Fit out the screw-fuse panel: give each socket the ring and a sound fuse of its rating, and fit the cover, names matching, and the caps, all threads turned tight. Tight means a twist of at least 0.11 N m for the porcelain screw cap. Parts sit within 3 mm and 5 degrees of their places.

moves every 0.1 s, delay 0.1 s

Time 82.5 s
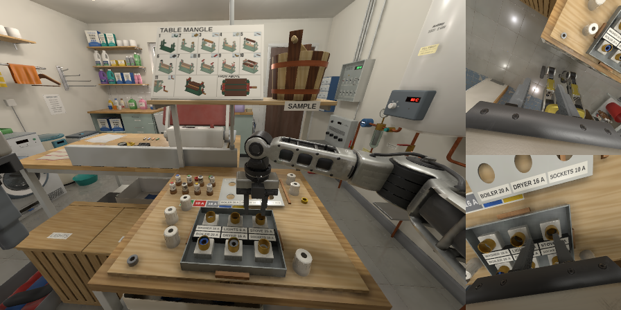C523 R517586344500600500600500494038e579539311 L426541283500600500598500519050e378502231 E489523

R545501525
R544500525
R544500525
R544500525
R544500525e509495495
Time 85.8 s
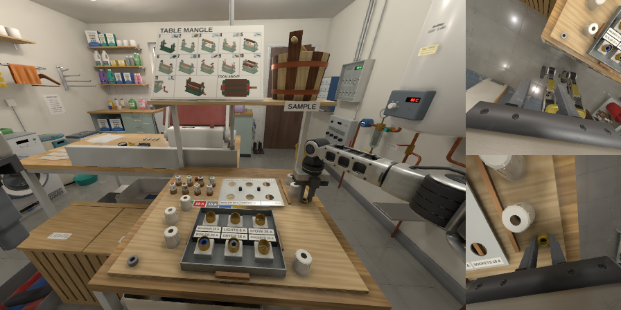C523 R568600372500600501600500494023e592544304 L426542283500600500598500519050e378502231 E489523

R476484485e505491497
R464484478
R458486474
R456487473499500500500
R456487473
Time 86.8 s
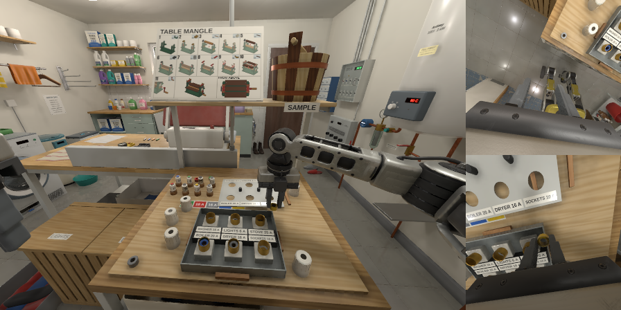C523 R528585348500600501600500494023e587539307 L426542283500600500598500519050e378502231 E489523

R482503489
R493507496
R499506499
hold
hold
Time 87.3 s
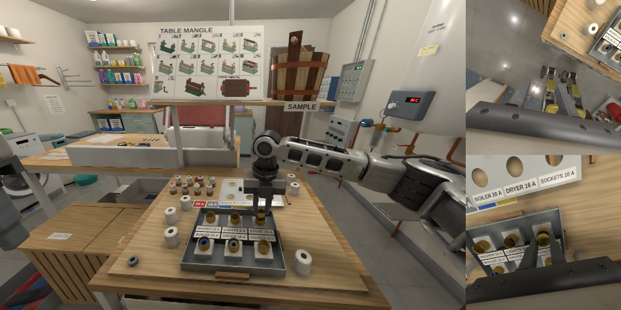C523 R519586342500600500600500494023e583539309 L426542283500600500598500519050e378502231 E489523

R500500501
hold
hold
R500505500
R500510500
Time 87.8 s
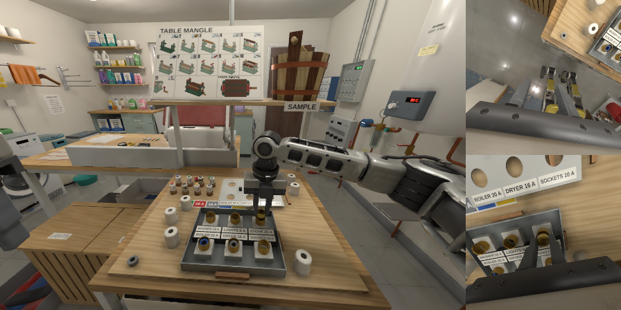C523 R519587342500600500600500494023e583539309 L426542283500600500598500519050e378502231 E489523

R500509500
R500505500
R500503500
hold
hold
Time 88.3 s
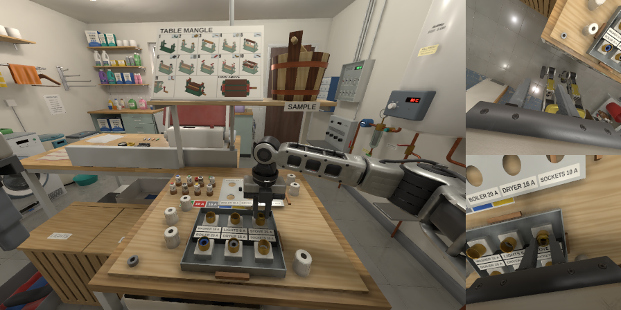C523 R519590342500600500600500494023e583541309 L426542283500600500598500519050e378502231 E489523

hold
R500499500500500500510
R500500500500500500509
R500500500
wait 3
R503494499 L501503505
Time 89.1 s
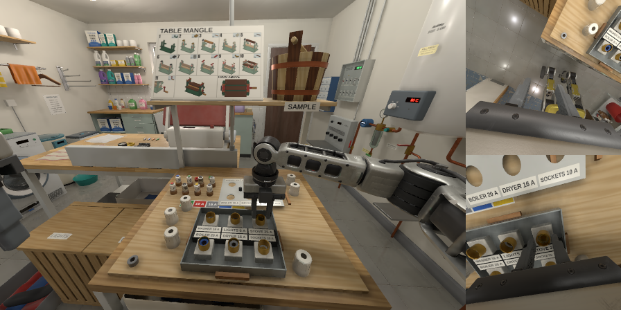C523 R519590342500600500600500494032e583541309 L426542283500600500598500519050e378502231 E489523

R508487497 L503508511
R519482492 L505521518500501500500
R530479488 L506534524500501500488
R537479486 L507540527500501500500e505502524
R538480485 L508541528e507502526
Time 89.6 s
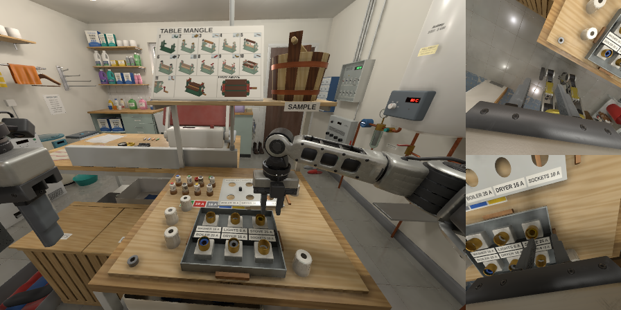C523 R528583339500600500600500494032e590538305 L428551290500600500598500518039e379502238 E489523

R538481485 L508542528501502500500e508504528
R535482486 L507542528e509507529
R526487489 L507542528e510509530
R517492493 L507542528500501499500e511511530
R508497497 L506540527
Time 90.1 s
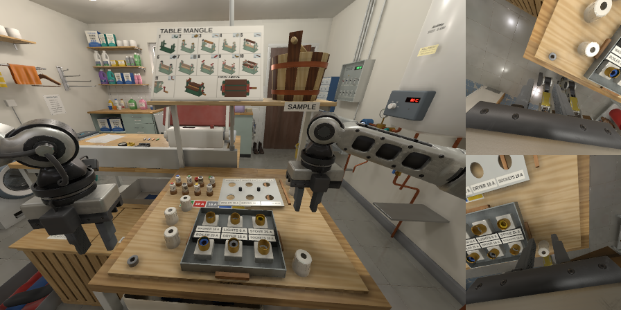C523 R546573332500600500600500494032e605535293 L432574306499600500599501516038e384505254 E489523

L506536524501501500500
R500500500 L504525515
L501514506
L500506502
hold
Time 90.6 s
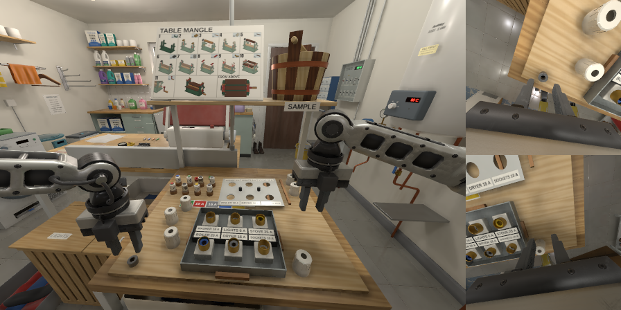C523 R549572331500600500600500494032e607535292 L434591315500600500599500514038e389511265 E489523

L500500500
hold
hold
L500507500500501500500
L499514500e496514503
L499518500
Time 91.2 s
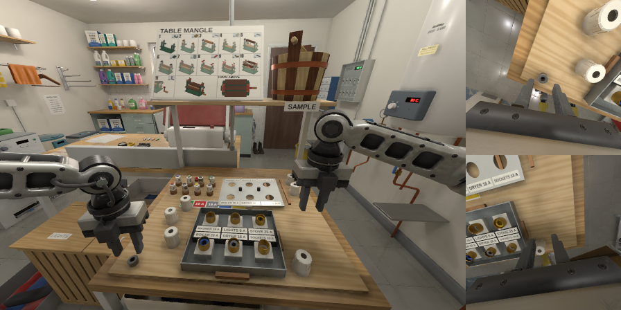C523 R549572331500600500600500494032e607535292 L434592316500600500599500514038e389512266 E489523

L499518500
L500513500
L501506500
L500502500
hold
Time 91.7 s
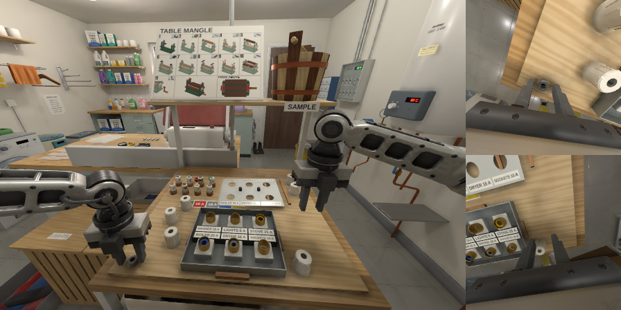C523 R549572331500600500600500494032e607535292 L434600315500600500599500513038e388517267 E489523

L500500500
L500500500500500500462
hold
hold
hold
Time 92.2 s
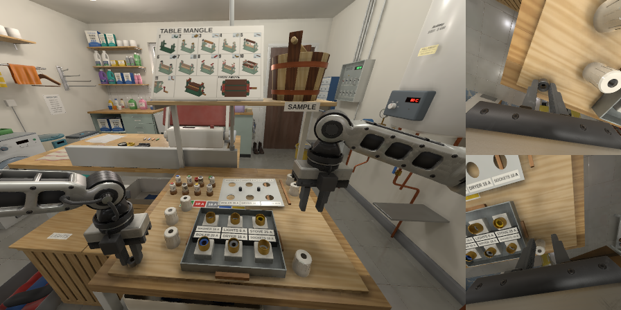C523 R549572331500600500600500494032e607535292 L434600315500600500599500513022e388517267 E489523

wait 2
L501490501
L504479503
L515471509
L526468516
L536474523
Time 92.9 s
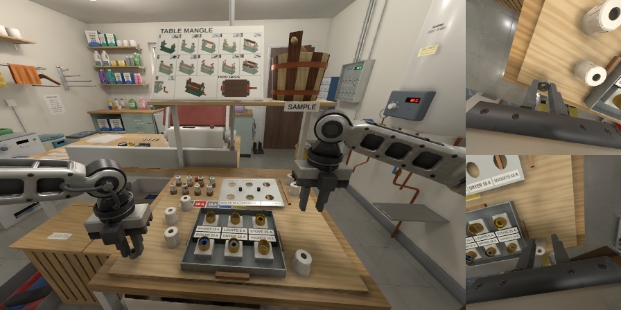C523 R549572331500600500600500494032e607535292 L436594317500600500599500513022e390514268 E489523

L541485526e537492528
L544494527
L545497528
L545500528
L544501528
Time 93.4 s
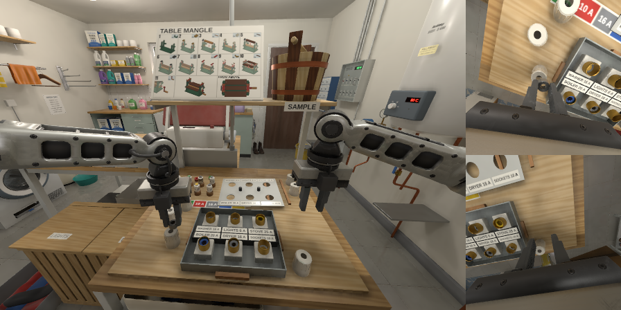C523 R549572331500600500600500494032e607535292 L457584330500600499599500513022e410512283 E489523

L541501526
L536502523
L523504515
L510506507
L502505502
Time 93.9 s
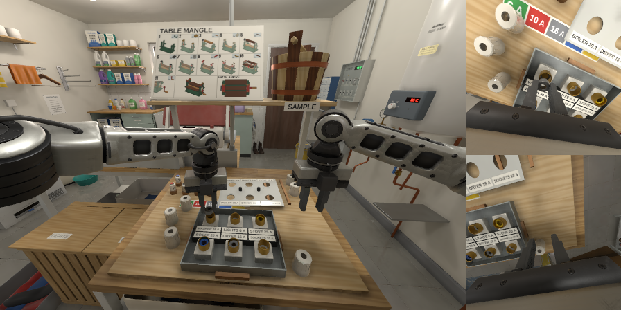C523 R549572331500600500600500494032e606535292 L480585344500600500599500513022e432518292 E489523

hold
hold
hold
L498506501e501500500
L497511501
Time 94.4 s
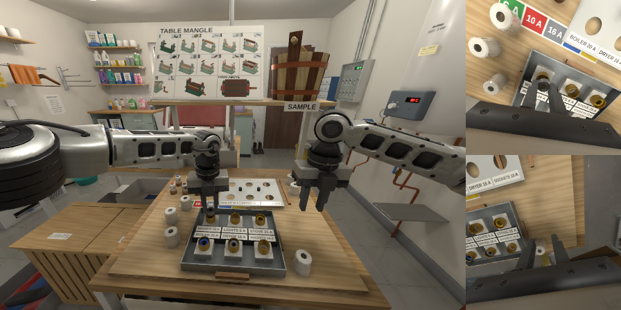C523 R549572331500600500600500494032e607535292 L480587345500600500599500513022e433519292 E489523

L499510501
L499506500
hold
L500501500
hold
hold
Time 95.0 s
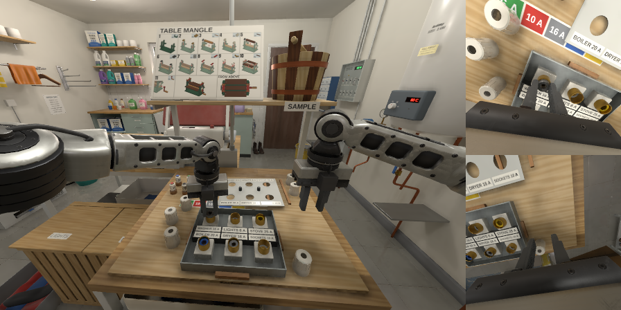C523 R549572331500600500600500494032e607535292 L480590345500600500599500513022e433520292 E489523

L500500500500500500511
hold
hold
hold
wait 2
L496493498
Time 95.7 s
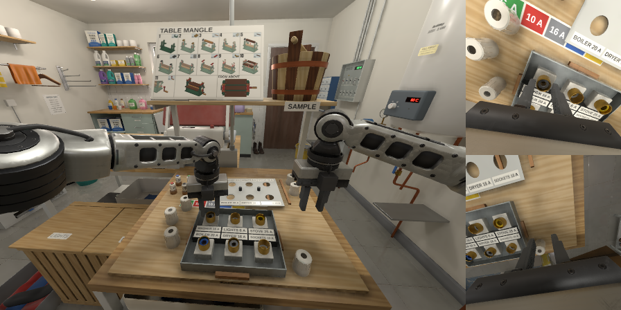C523 R549572331500600500600500494032e607535292 L480590345500600500599500513033e433520292 E489523

L490486495
L478481488
L468480481
L462479478
L460480477e461482478
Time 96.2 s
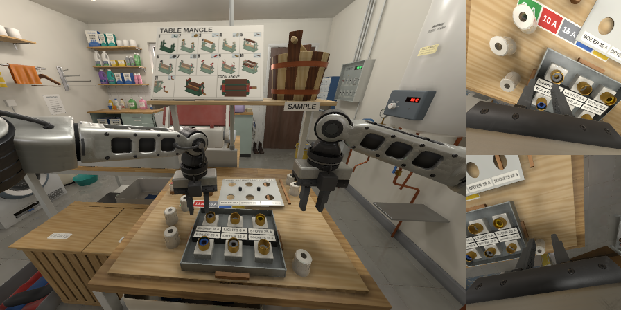C523 R549572331500600500600500494032e607535292 L471583340500600500599500513033e422514288 E489523

L461481477e463484475
L463482478e466488475
L471487483
L481492489
L491497495
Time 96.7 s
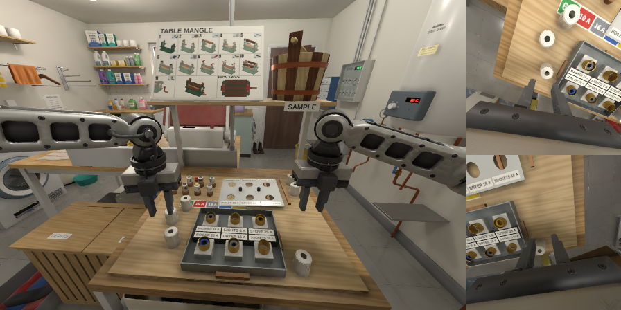C523 R549572331500600500600500494032e607535292 L451573328500600501599499513033e403507276 E489523

L498499499
hold
hold
B499500498
B499500490
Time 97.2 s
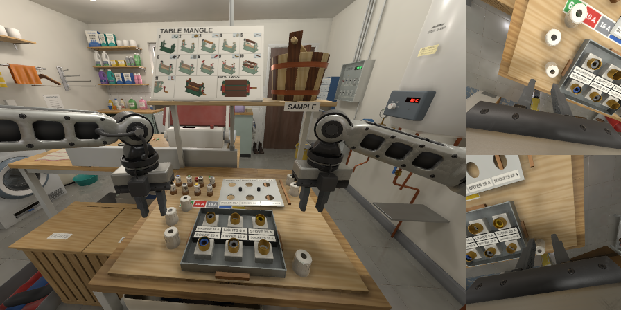C523 R549572331500600500600500494032e607535292 L449572327500600500599500513033e401507274 E489523

B500500479
R501500500 L501500500 B501500469
B500500459
R501500499 L501500500 B500500450
B500500442
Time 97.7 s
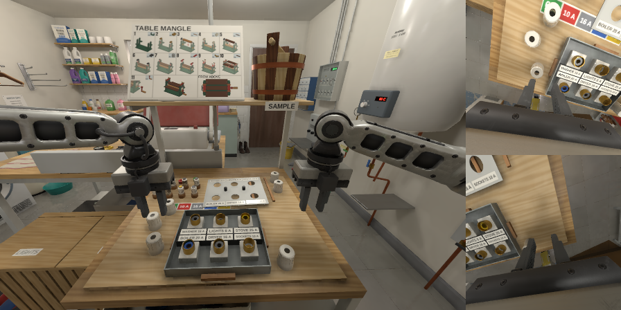C523 R549572331500600500600500494032e605535294 L449572327500600500599500513033e400507272 E489523

R501500500 L501500501 B500500436
B500500430
B500500426
B500500424
B500500423
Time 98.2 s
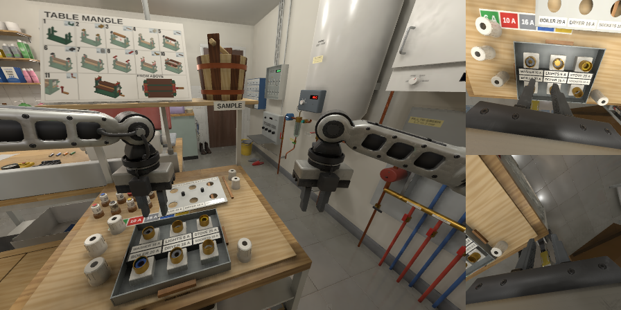C523 R549572331500600500600500494032e605535294 L449572327500600500599500513033e399507271 E489523

B500500424
B500500426
B500500429
B500500434
B500500441
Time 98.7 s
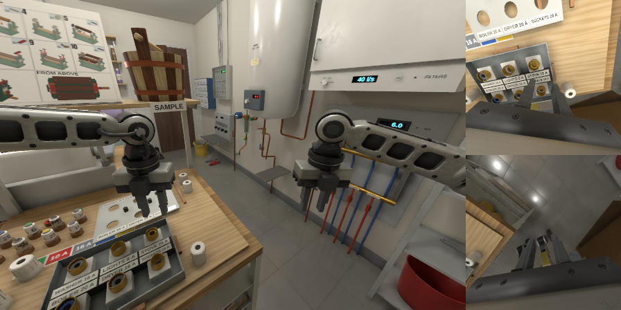C523 R549572331500600500600500494032e605535294 L449572327500600500599500513033e400507272 E489523

B500500449
B500500457
B500500466
L499500499 B500500477
R499500500 B500500488
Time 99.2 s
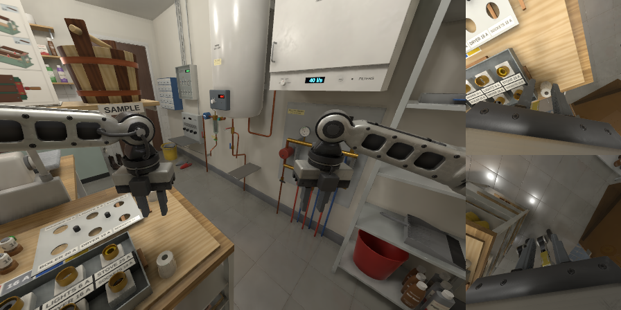C523 R549572331500600500600500494032e606535292 L449572327500600500599500513033e400507273 E489523

R498500501
L499500500
hold
hold
hold
E506502
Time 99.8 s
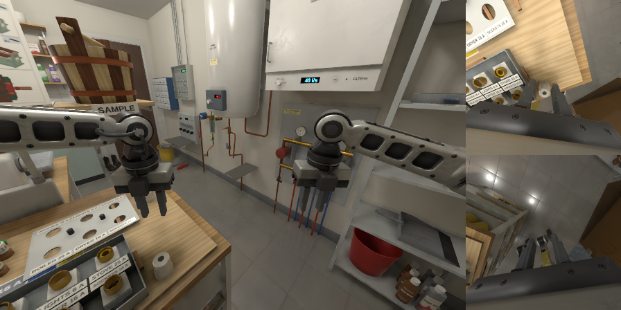C523 R549572331500600500600500494032e607535292 L449572327500600500599500513033e401507274 E489523

E528510
E560522
E594535
E618543
E627547
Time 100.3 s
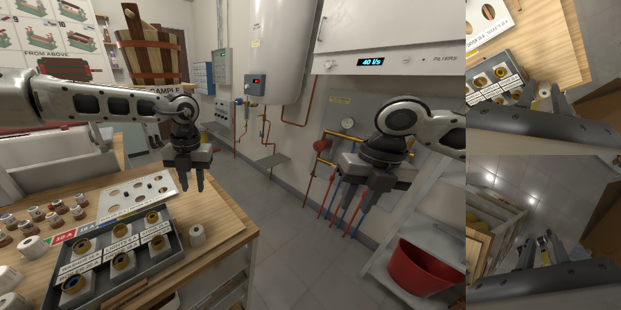C529 R575570313500600500594500467032e620533260 L478570337500600500599500486033e417505299 E505529

E620544
E597536
E562523
hold
hold
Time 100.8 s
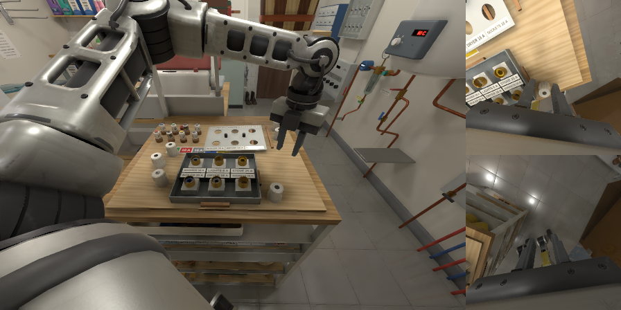C541 R607566263500600500564500423032e618529194 L536566334500600500577500437033e465500333 E536541

hold
hold
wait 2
L495497506500498500500
L489494513501496499500
L479498524502493498500
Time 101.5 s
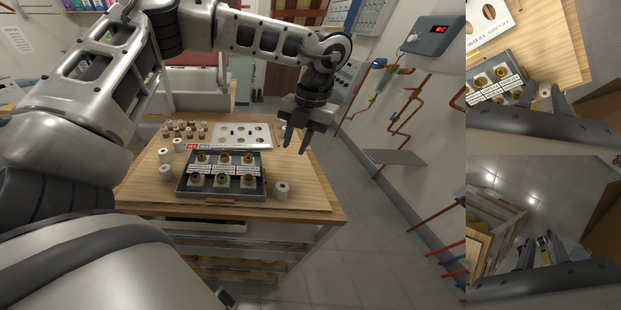C541 R608566261500600500562500422032e617529192 L538566334500600500577500436033e466500334 E538541

L470504534503490498500
L467507538503489498500
L467507539503490499505e469506502
L466507539503490499500e472505500
L466508539503489499500
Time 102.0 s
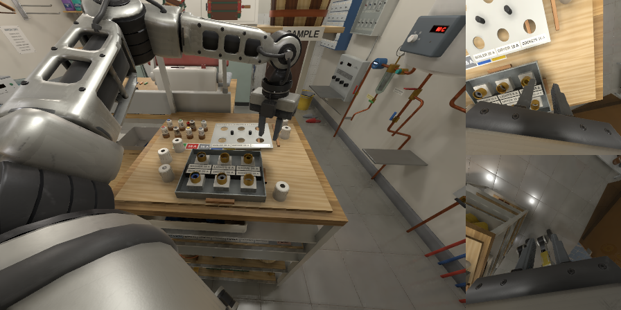C541 R608566261500600500562500422032e617529191 L522567351503600505587500450038e450503336 E538541

L466508538503489499500
L466508539504489499500
L466508539504489499500
L466508538503489499500
L467508538503489499500
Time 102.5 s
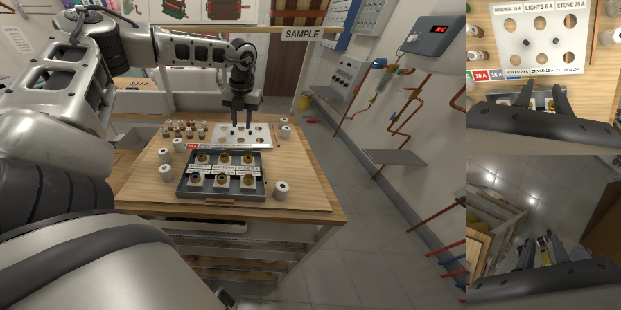C541 R608566261500600500562500422032e617529191 L503572373504599512595500469038e437509335 E538541

L466508539504489499500
L466508539504489500500
L466508539504489500500
L466507539504490500500
L466507538504489500500
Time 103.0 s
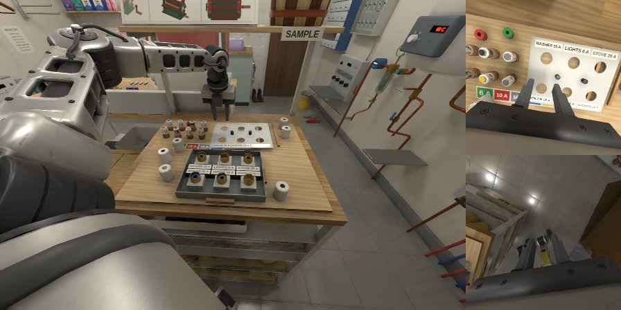C541 R608566261500600500562500422032e617529191 L484576395502598519600500490038e431515335 E538541

L466507538504489500500
L467508538504490500500
L470510534503491500500
L476512528503492500500
L486512517502495500500
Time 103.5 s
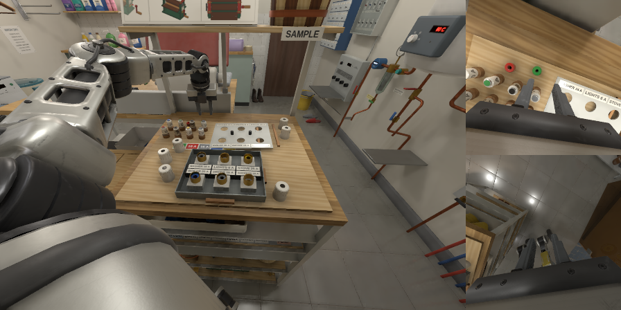C541 R608566261500600500562500422032e617529191 L465581415498597525600500510038e435520338 E538541

L496510506
L500505501
L501502500
hold
hold
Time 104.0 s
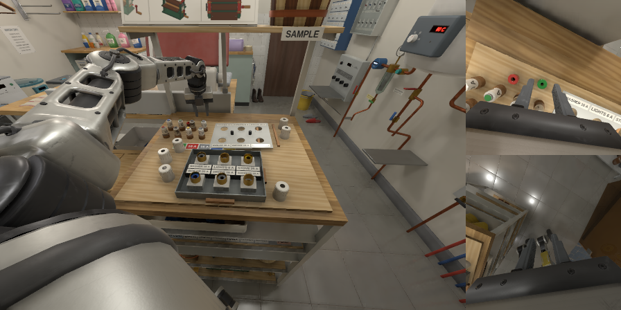C541 R608566261500600500562500422032e617529191 L462585420497596526599500514038e438523339 E538541

hold
L500506498
L501514497500500501500
L500519498
L500518499
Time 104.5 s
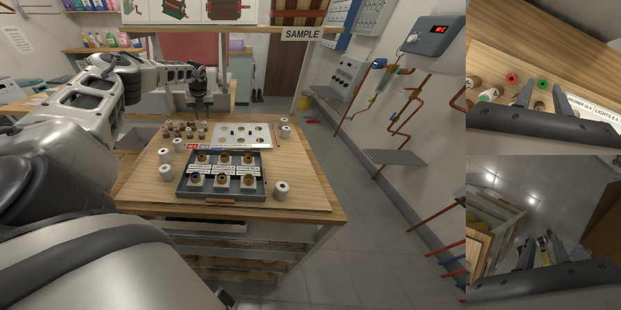C541 R608566261500600500562500422032e617529192 L462589419496596526599501514038e437524339 E538541

L500512499
L500506500
hold
hold
L501500500500500500463
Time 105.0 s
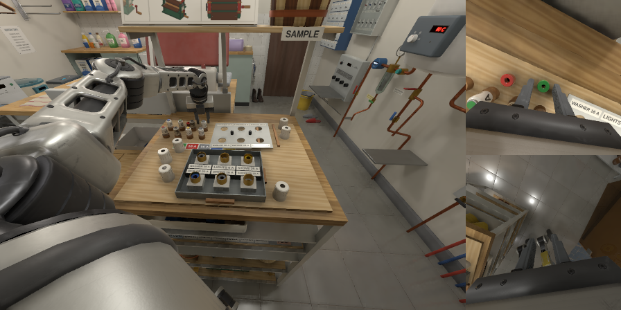C541 R608566261500600500562500422032e617529191 L462594419496596526599501514038e437526339 E538541

hold
hold
hold
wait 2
L499490500
L500478498
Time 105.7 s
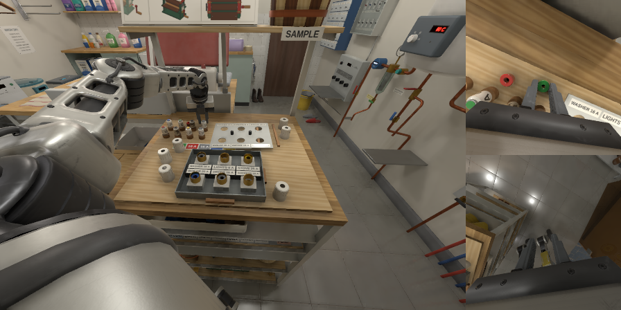C541 R608566261500600500562500422032e617529191 L462594419496596526599501514023e438526339 E538541

L504465490
L508458481
L512465468
L516477458
L519487452
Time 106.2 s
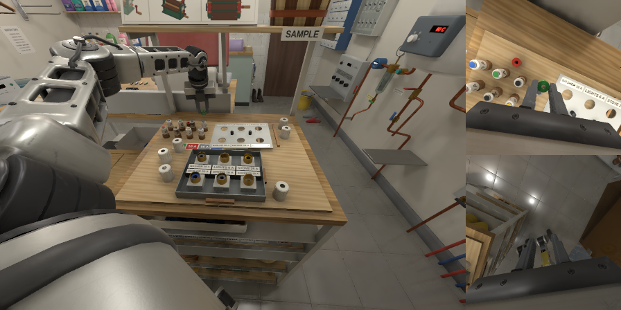C541 R608566261500600500562500422032e617529192 L465577410496596527599500514023e429518335 E538541

L521495450
L521501450
L520504450
L520506449
L521508449
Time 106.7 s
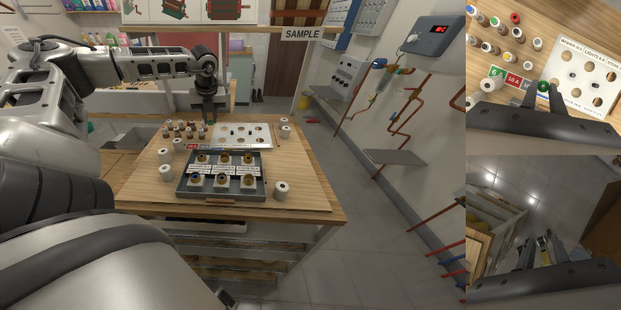C541 R608566261500600500562500422032e617529191 L476573383496596527599500514023e418518330 E538541

L521508449
L521508450e506494502
L520507452
L518507458
L511509473
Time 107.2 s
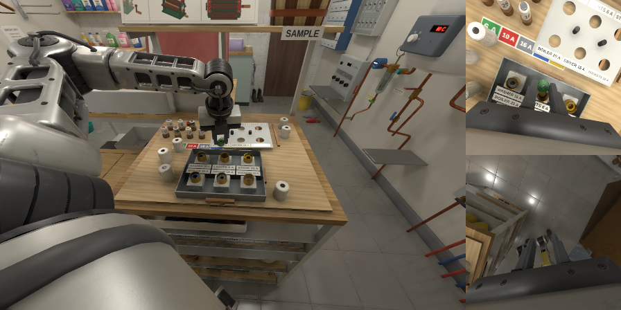C541 R608565261500600500562500422032e617529192 L489577353496596527599500514023e419516330 E538541

L505509488
hold
L500502499500500500500
hold
hold
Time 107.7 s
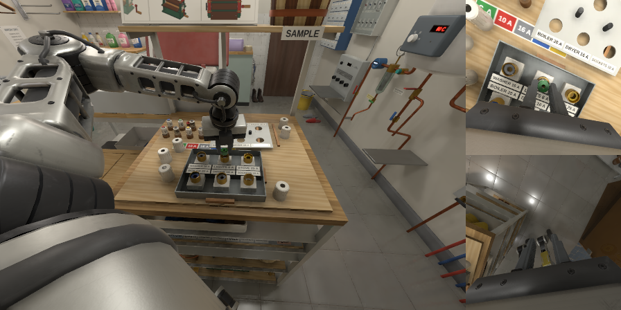C541 R608565261500600500562500422032e617529192 L491580348496596527599500514023e422516332 E538541

hold
L500505500
L500509500
L501508501
L501505501
L500502500
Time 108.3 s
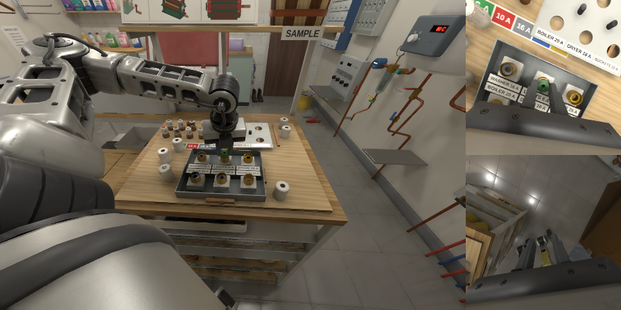C541 R608565261500600500562500422032e617529192 L491583348496596526599500514023e422517332 E538541

hold
hold
L500500500500500500510
hold
hold
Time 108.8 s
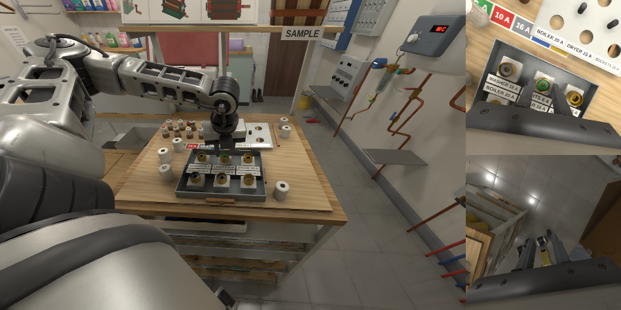C541 R608565261500600500562500422032e617529192 L491583348496596526599500514033e422517332 E538541

hold
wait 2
L496494505
L491490513
L483491526
L475494538500500500505
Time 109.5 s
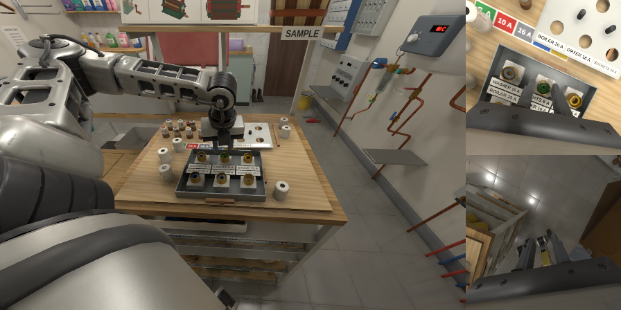C541 R608565261500600500562500422032e617529192 L489581351496596526599501514033e420517331 E538541

L470497544
L470498545e486506492
L470499544e491502494
L471498544
L470498545
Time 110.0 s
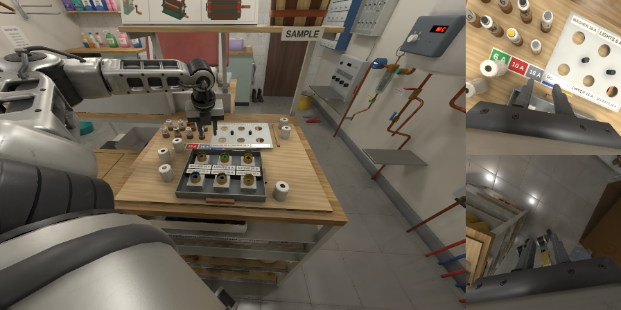C541 R608566261500600500562500422032e617529191 L473579374496596526599500514038e412521327 E538541

L470499545
L471499545
L472498545
L471498545
L472500543
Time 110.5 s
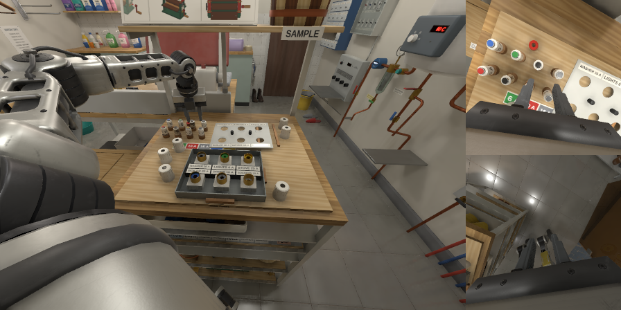C541 R608565261500600500562500422032e617529191 L456578399496596526599500514038e414522328 E538541

L476507538e522499512
L482514530e522501511
L490515517
L497513506
L501507501500500499500
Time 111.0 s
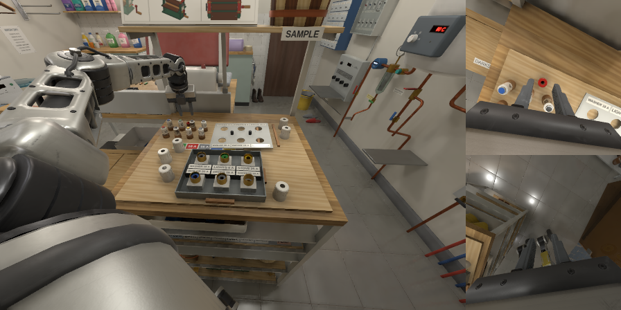C541 R608566261500600500562500422032e617529191 L445582416496596526599501514038e425522334 E538541

hold
hold
hold
hold
L501507499
L502515497
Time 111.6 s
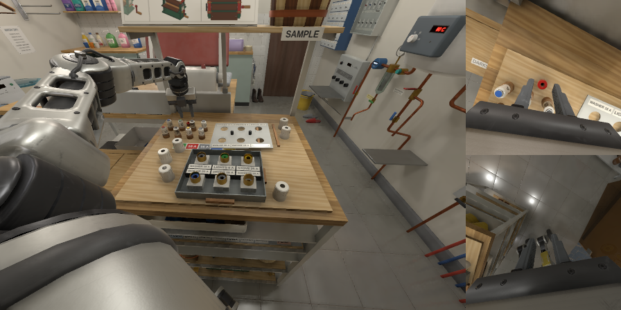C541 R608566261500600500562500422032e617529191 L445585417496596526599500514038e425523334 E538541

L502519497
L501519499
L501513500
L500506500
L500502500
